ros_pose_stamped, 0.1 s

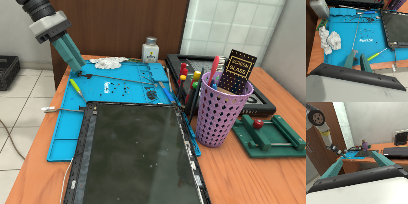R 562 -24 256, 30 95 -7, 95 -30 1, 110. L 507 618 41, 48 29 -83, 52 -86 0, 24. Camera 1041 243 343, -48 69 -54, 77 62 12
right_pose: {position: {x: 0.5619, y: -0.0243, z: 0.2559}, orientation: {x: -0.590, y: -0.433, z: -0.551, w: 0.400}}
right_gripper: {position: 0.1100}
left_pose: {position: {x: 0.5073, y: 0.6179, z: 0.0411}, orientation: {x: -0.921, y: -0.256, z: -0.284, w: 0.080}}
left_gripper: {position: 0.0238}

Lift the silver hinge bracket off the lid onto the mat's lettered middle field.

right_pose: {position: {x: 0.5618, y: -0.0244, z: 0.2559}, orientation: {x: -0.590, y: -0.433, z: -0.552, w: 0.400}}
left_pose: {position: {x: 0.5059, y: 0.6182, z: 0.0460}, orientation: {x: -0.920, y: -0.256, z: -0.287, w: 0.077}}
left_gripper: {position: 0.0268}
